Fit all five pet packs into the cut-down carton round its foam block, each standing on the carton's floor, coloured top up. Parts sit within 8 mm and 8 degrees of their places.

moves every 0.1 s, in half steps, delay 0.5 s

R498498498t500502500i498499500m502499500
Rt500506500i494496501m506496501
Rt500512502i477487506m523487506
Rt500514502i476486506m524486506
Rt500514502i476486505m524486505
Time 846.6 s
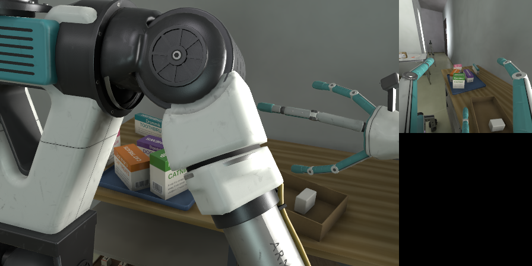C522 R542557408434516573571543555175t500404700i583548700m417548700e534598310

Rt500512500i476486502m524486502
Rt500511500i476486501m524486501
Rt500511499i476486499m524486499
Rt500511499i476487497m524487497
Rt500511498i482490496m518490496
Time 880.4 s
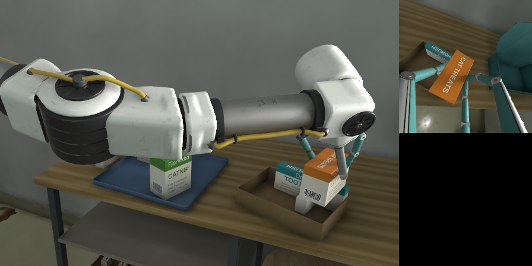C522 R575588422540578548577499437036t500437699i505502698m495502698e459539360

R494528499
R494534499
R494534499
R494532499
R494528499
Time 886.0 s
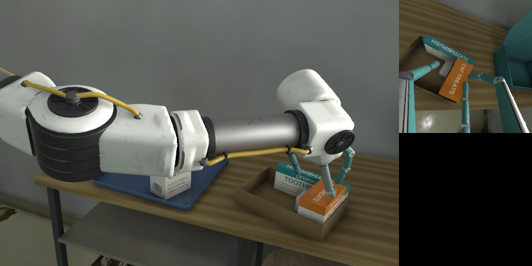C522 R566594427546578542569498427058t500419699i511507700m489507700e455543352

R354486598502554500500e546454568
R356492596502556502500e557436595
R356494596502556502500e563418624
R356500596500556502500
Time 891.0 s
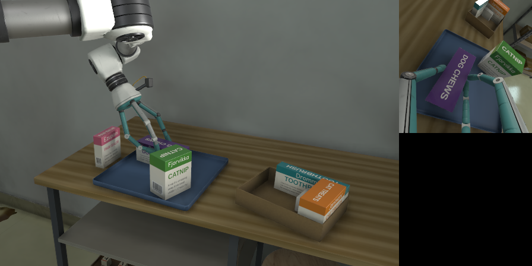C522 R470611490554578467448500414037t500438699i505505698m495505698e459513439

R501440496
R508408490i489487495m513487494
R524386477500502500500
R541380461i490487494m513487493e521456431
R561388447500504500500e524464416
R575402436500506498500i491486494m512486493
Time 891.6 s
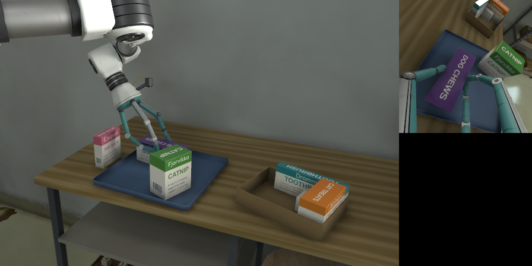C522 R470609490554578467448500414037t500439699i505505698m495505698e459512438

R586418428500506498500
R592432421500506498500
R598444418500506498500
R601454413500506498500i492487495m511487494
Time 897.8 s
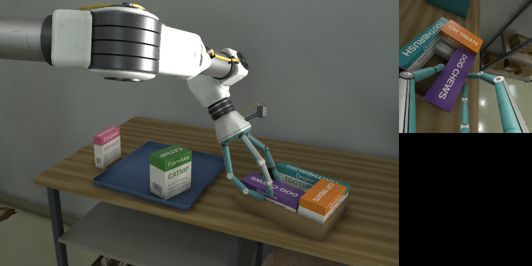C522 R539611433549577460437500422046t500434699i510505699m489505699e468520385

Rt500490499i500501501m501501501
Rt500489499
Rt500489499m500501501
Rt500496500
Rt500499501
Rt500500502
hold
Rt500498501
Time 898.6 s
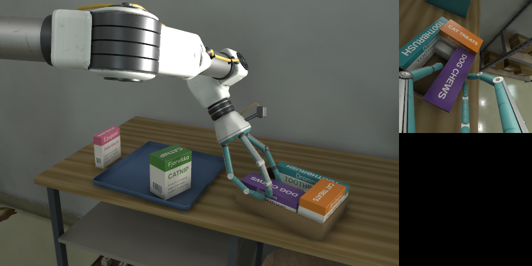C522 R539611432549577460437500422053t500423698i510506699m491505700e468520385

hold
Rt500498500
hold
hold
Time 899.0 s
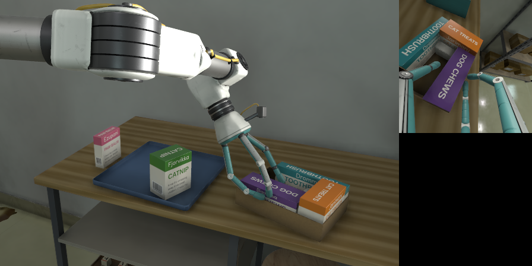C522 R539611433549577460437500422055t500420700i510506699m491506700e468520385

R496476499
R492454500500498500500
R474428515500486498500
R451414532498472498500
R418414559497454494500
R393424576495438493500
R372440586496428491500e488518458
R364454588496424491500e489518463
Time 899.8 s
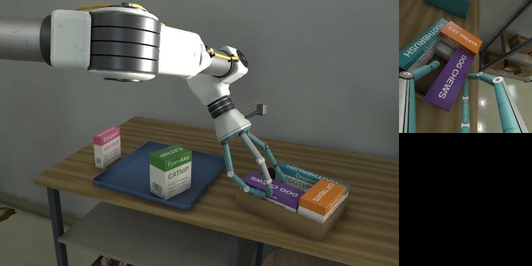C522 R538605433550577461439500421056t500419700i510506699m491506700e468520382

R358466587498424492500e490518469
R356474587498424492500e491514477
R353480584500424492500e494512481
R355486581502424491500e494508481
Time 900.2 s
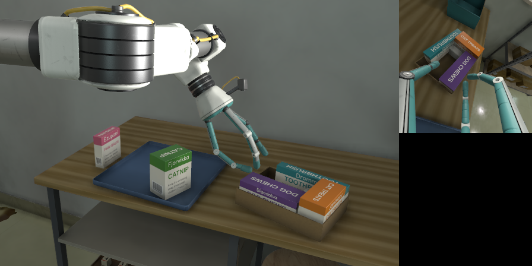C522 R526594444561575475461500408056t500419700i510506699m490506700e466522374

R352492576502426491500e495510483
R353494574503426493500
R351498572505426493500
R351502570505424495500
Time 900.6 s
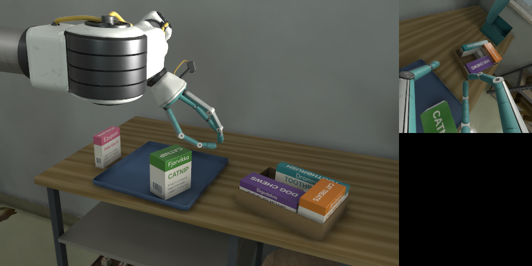C522 R501588462570571507510500400056t500419700i510506699m490506700e465524370

R350508566507424495500
R351512562507426495500
R360518556507432495500
R375524547506440497500
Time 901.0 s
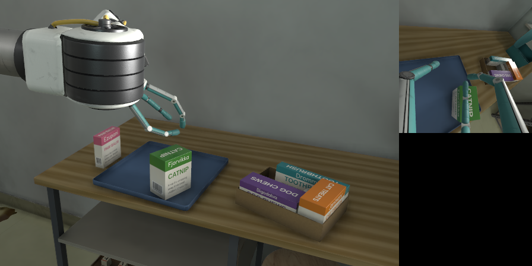C522 R480587475565568533546500411056t500419700i510506699m490506700e465525369

R407530533504456499500
R438534518502472500500
R469524508502486502500
hold
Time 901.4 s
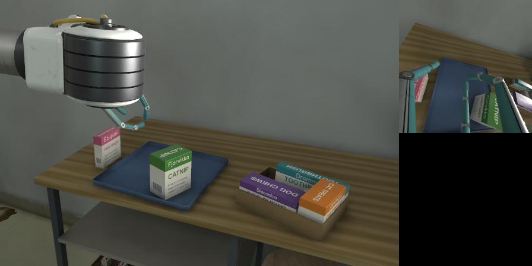C522 R451589490545564563581499442056t500419700i510506699m490506700e465524371

hold
hold
hold
hold
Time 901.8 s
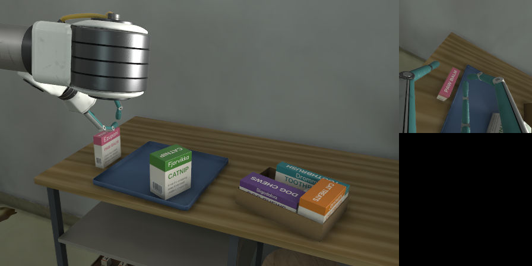C522 R438593494533562571591499459056t500419700i510506699m490506700e466523374

hold
R498498500
R498500500
hold
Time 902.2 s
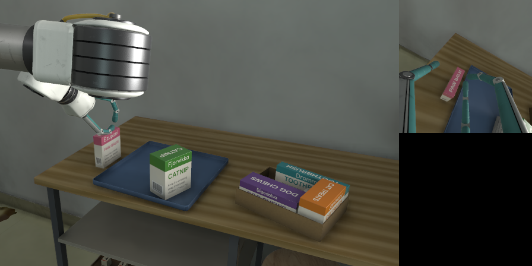C522 R437594495531562572592501460056t500419700i510506699m490506700e466524374

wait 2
R500508498
R502520498
R502534498
R498540498
R494540501
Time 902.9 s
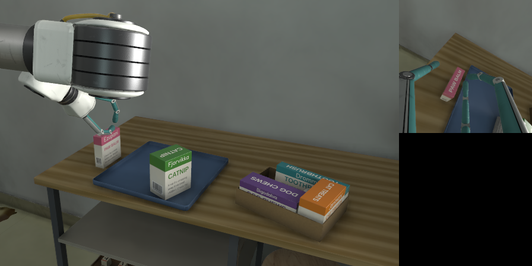C522 R437595495531562572592501460056t500419700i510506699m490506700e466524374

R490534502
R490520502
hold
hold
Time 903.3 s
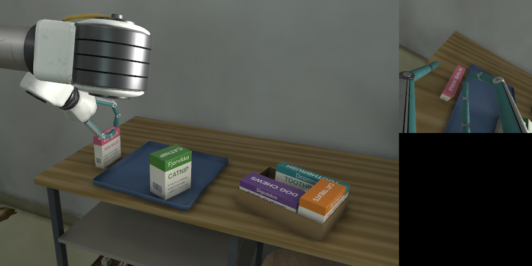C522 R438600495531562572592500460056t500419700i510506699m490506700e466524375

R496498499
hold
hold
Rt500505500i501501500m498501500
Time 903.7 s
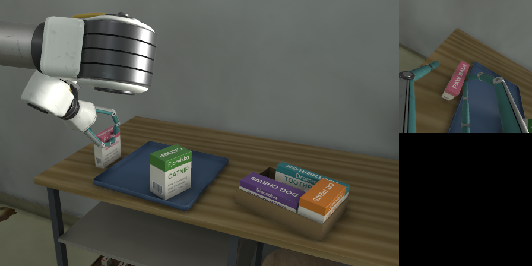C522 R437604495531562572592501460056t500419700i510506699m490506700e467523379

Rt500511500
Rt500511500
Rt500511500
Rt500511500
Rt500511500
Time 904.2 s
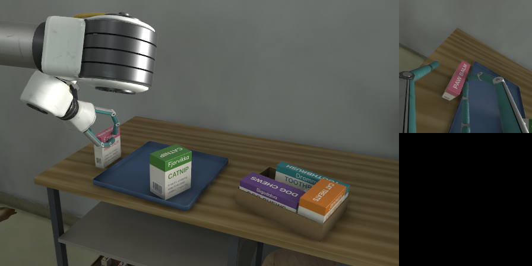C522 R437604495531562572592501460055t500420700i510506699m490506700e467523380

Rt500511500
Rt500512500
Rt500512500
Rt500512500
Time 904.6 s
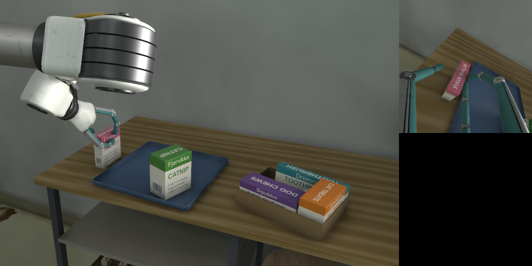C522 R437604495531562572592501460047t500436700i511507699m489507700e467523380

Rt500512500
Rt500512500
Rt500512500
Rt500512500
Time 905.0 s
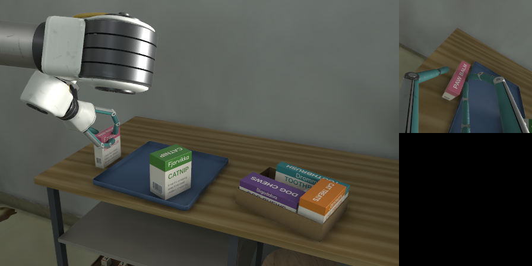C522 R437604495531562572592501460035t500453700i511507699m489507700e467523380

Rt500508500
Rt500503499i494495498m507495498
Rt500506497i488490494m513490494
Rt500511496i484488493m517488493
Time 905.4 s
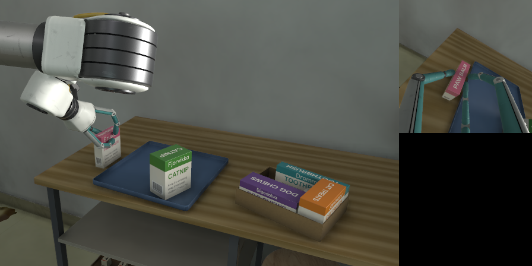C522 R437604495531562572592501460027t500466700i511507699m489507700e467523380

Ri488491495m512491495
Rt500515496m509493496
Rt500514497i492492497m508492496
R498494498t500513497i492491496m508491496
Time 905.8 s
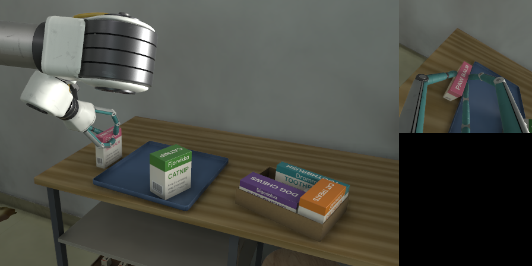C522 R437604495531562572592501460019t500468699i506505698m494505698e467523380

R498478498
R502456500
R518430500i492489496m508489496
R538412499500502498500
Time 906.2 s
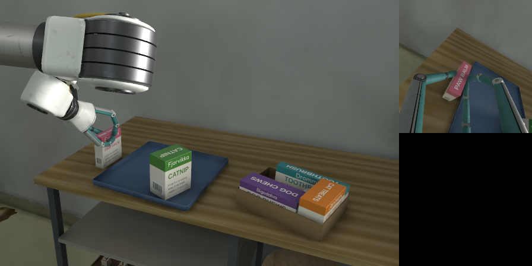C522 R437604495531562572592500460018t500469699i506505698m494505698e467523380

R569408497500504500500e469522406
R591414494500506500500e469528404
R610426491502506500500i494489496m508489495
R617438485502506500500
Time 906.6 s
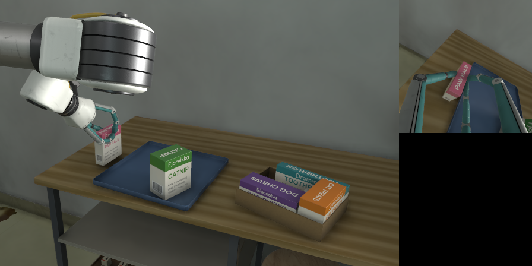C522 R438599495531562572592500460018t500469699i505505698m494505698e466523376

R624448480502506500500
R625456473500508500500m507490496e470516443
R627462471500508498500e474518452
R626466467500508498500
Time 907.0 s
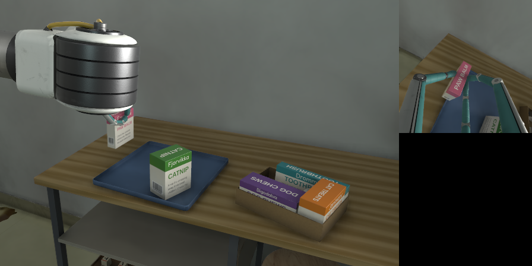C522 R452585494533563571591500458018t500468699i505504698m494504698e462527362

R625470463502508498500i495489496m506489496
R627472461502508500500
R624476457502510500500e485506476
R626478455502510500500e489508486
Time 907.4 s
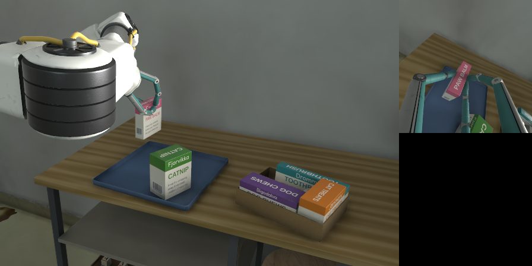C522 R473578491536563569589500454018t500468699i506504698m494504698e457530352

R623482453500510498500e494506489
R623486451500510498500i496490497m505490497e497502496
R622490447500510498500e500500502
R622492446500510500500e501504504
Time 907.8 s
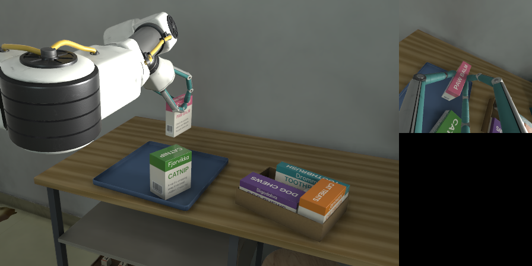C522 R495574485539563568587500450018t500467699i506503698m494503698e454530347

R621498444502510500500e503504506
R617504442502512500500e506504511
R610518440500512498500e506504511
R599528444500512498500e506504511
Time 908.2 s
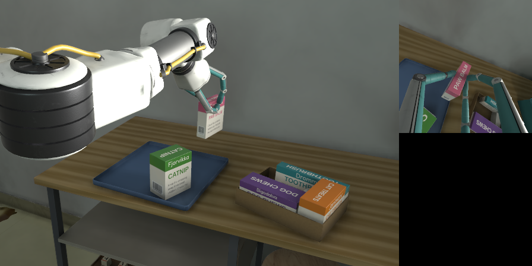C522 R519572476543563565584500445018t500467699i506503698m493503698e453531346

R572540453e506504511
R545546469500506498500e506506511
R519542484
R505532493
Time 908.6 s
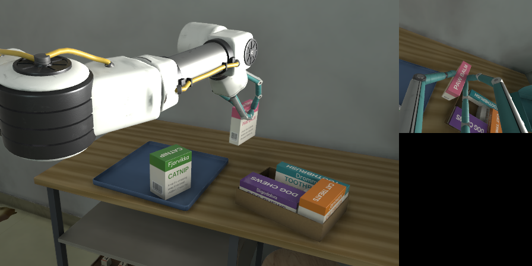C522 R539574466546563562580500440018t500467699i506503698m493503699e454532347

R498516498500502500500
hold
hold
hold
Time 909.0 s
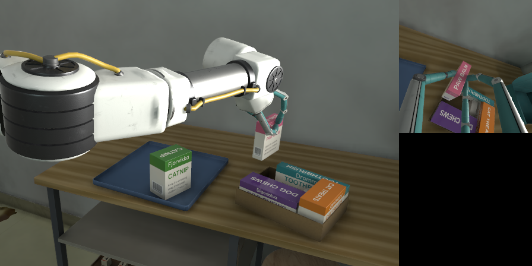C522 R548581461549563561578499438018t500467699i506503698m493503699e454533348

hold
hold
hold
R494494499
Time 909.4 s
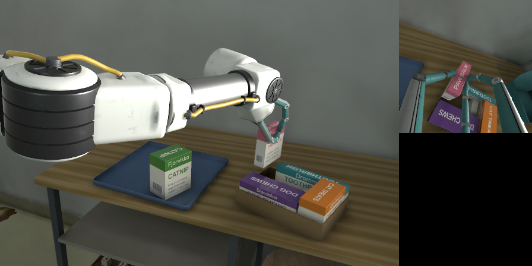C522 R548583461549563560578500437018t500467699i506503698m493503699e454533348

hold
R494494499
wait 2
R496502499498500498500
R495508497497500496500
R495516497
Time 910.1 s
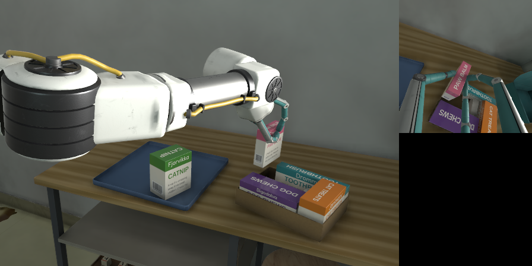C522 R547583461549563560578500437018t500467699i506503698m493503699e454533348

R497522496
R497526496
R497528496
R495530495
R495530495
R493534497
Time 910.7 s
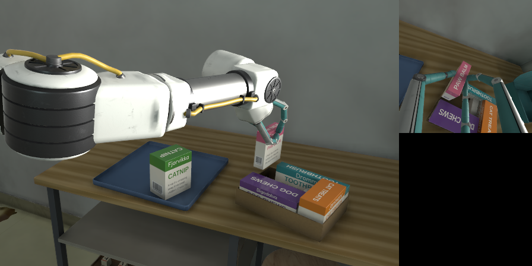C522 R547585461550563560578498437018t500467699i506503698m493503699e454532347

R496534499e504510509
R494540501e507508513
R496542501e507512515
R494538501e509508517
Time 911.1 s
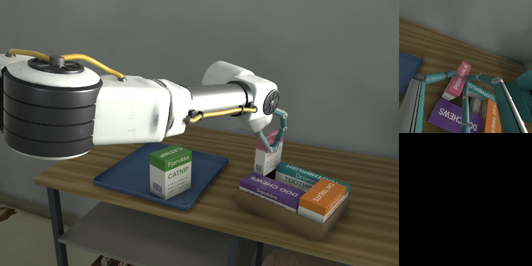C522 R547591460550563560578498437018t500467699i506503698m493503699e454532348

R496530499e507508513
R494516499e506506511
R494506499e504506507
hold
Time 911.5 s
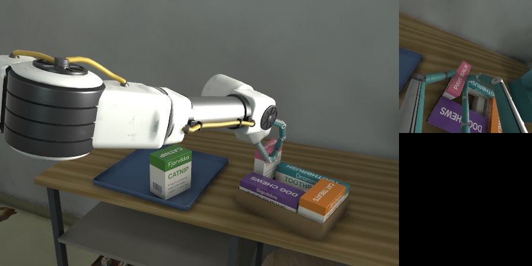C522 R547599460550563560578498437018t500467699i506503698m493503699e455533349

hold
hold
Rt500492501i503502499m496502500
Rt500491501m497502499
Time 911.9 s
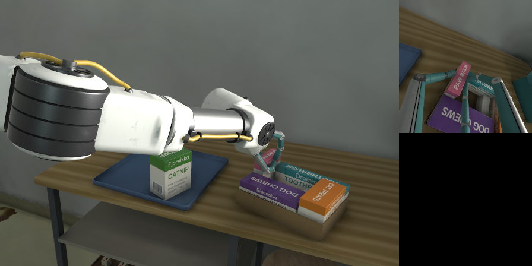C522 R547603460550563560578498437018t500467699i506503698m494503699e455534350

Rt500491501i503502499
Rt500490501i505503500m496502500
Rt500490501i504502501m498501501
Rt500490500i502501501m499500501
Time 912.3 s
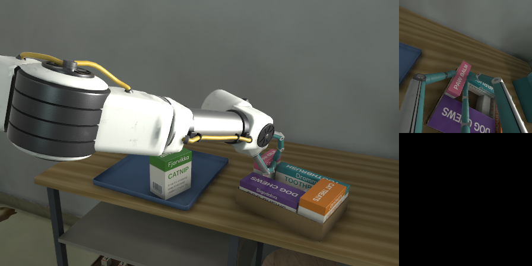C522 R547603460550563560578498437018t500467699i506503698m494503698e455534350

Rt500490500i500500501m500500501
Rt500490500i499500501
Rt500490500m500501501
Rt500490499i500500501
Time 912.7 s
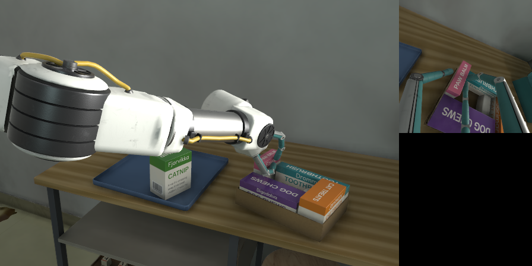C522 R547603460550563560578498437033t500454700i511506697m490506698e455534350

Rt500490499
Rt500490499
Rt500493499
Rt500494500
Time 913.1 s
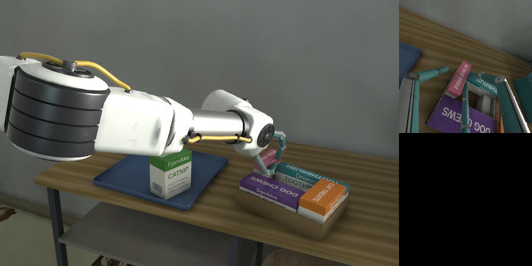C522 R547603460550563560578498437043t500441701i512507699m489506699e455534350

R496486499t500494500
R499472496
R489452496t500498500
R470436494500502500500
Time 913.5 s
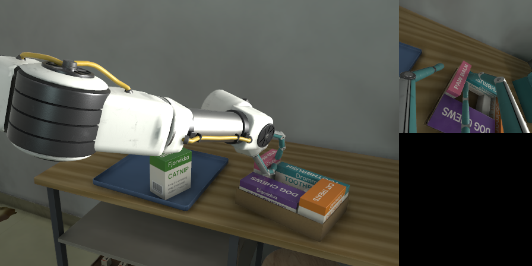C522 R547603460550563560578498437052t500428700i512507699m489507700e455534350

R437428492e476496460
R408430488500504500500e465498446
R383440484502506500500e455504436
R370452483502506500500e449510437
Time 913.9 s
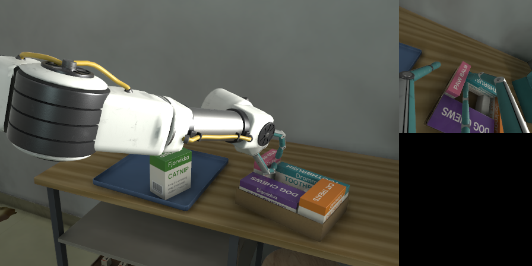C522 R548601460550563560578498437057t500422699i512507699m489507700e455534349

R364464482502506502500e450512441
R362474482502506502500e448516445
R360484483502506502500e449520449
R360492481502506500500e448522451
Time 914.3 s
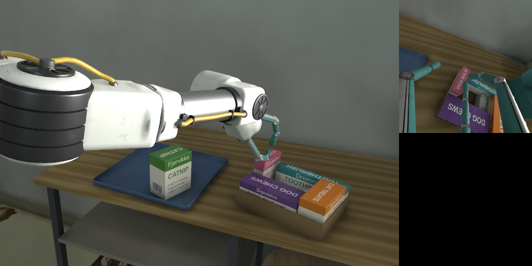C522 R535590458551563559576498436057t500421699i512507699m489507700e449533340

R364502482502506500500e449524457
R373512484e452526463
R398524487500504502500
R429532492500502502500
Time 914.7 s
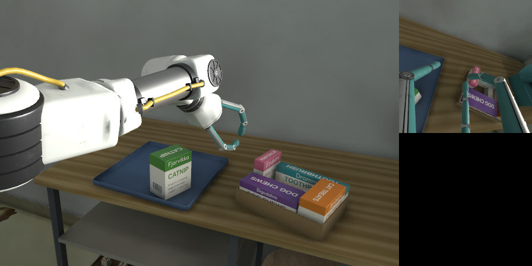C522 R516585455553562558574499433057t500421699i512507699m489507700e440535330

R462530495
R483520497
hold
hold
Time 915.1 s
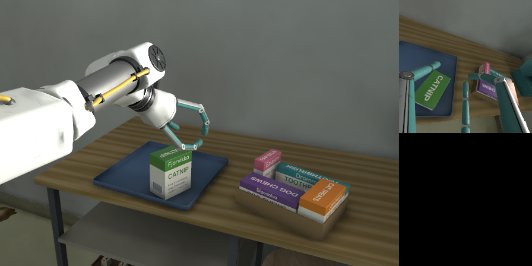C522 R492586452556561557572499430057t500421699i512507699m489507700e432540324

hold
hold
hold
hold
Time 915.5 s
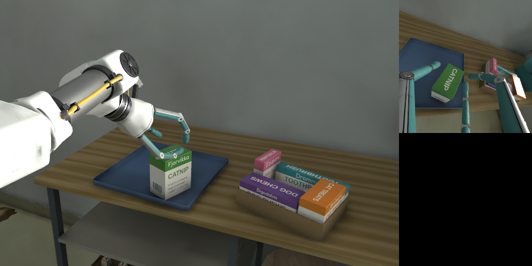C522 R488591451555561556571500430057t500421699i512507699m489507700e430541323

R498498500
R500498500
hold
hold
R498498500
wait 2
R498510498
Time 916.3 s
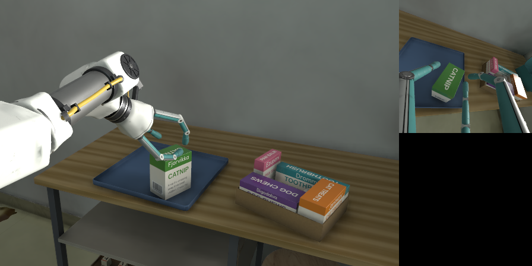C522 R488591451555561556571500430057t500421699i512507699m489507700e430541323

R496522499
R496534499e496512499
R496540499e496514499
R496538501e496518503
R493534504e501514506
hold
R494508503
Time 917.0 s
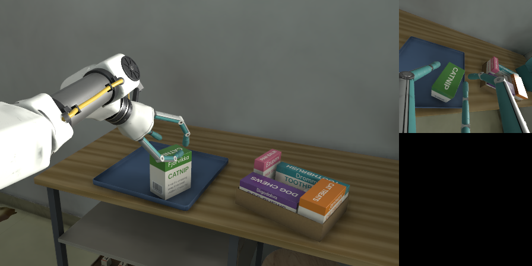C522 R488594451555561556571500430057t500421699i512507699m489507700e430542323

hold
hold
R498498498t500503500i499499500
Rt500508500
